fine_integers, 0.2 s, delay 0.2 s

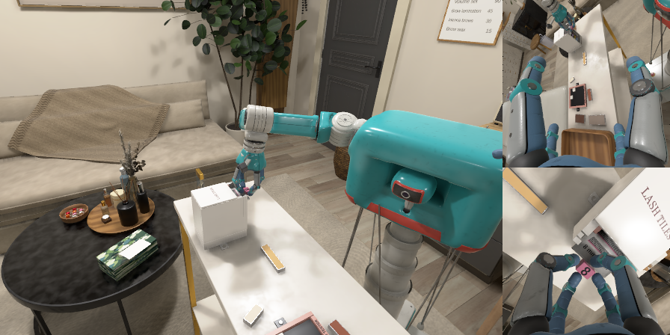R 458 -351 140, 14 -6 -99, -29 -96 2, 28, tips 0 -21 122, 16 0 122, 0 21 122, -19 0 123. L 389 195 349, 16 -77 -61, -98 -17 -5, 126, tips 0 73 123, 73 0 123, 0 -73 123, -73 0 123. Base. Camera 964 146 599, -64 -60 -48, -69 72 1
45817,-35113,13989,30604,-4580,2272,2817,0,-2093,12173,1644,0,12240,0,2064,12234,-1852,0,12284,38860,19474,34874,18359,-15817,9469,12610,0,7273,12312,7280,0,12308,0,-7281,12308,-7281,0,12308,0,0,0

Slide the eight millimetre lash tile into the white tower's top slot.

44288,-34534,14617,30027,-4678,5426,3454,0,-2483,12220,2386,0,12267,0,2364,12334,-2449,0,12311,38851,19465,34906,18352,-15825,9481,12610,0,7274,12311,7282,0,12307,0,-7282,12307,-7282,0,12307,-10,-1,3
